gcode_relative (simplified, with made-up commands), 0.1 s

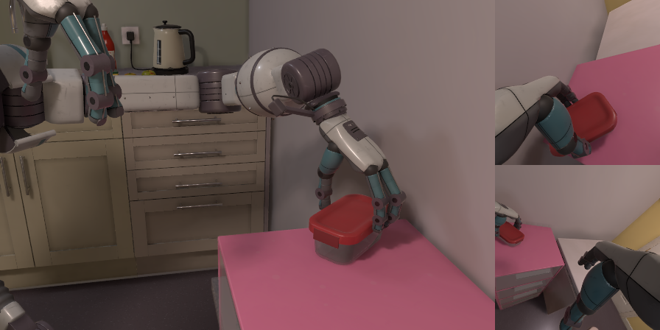R 636 -35 1205, 0 0 -100, 100 0 0, 119, tips 21 -14 152, 30 130 154, 6 130 155. L 855 356 951, 0 0 -100, -99 13 0, 90, tips 21 -4 153, 30 -115 155, 6 -116 154. Camera 1116 -367 1334, -52 77 -37, 83 56 1

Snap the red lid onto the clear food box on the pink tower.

T2 G91 G1 X0.7 Y0.3 Z0.8 A0.0 B0.0 C0.0 S75.4
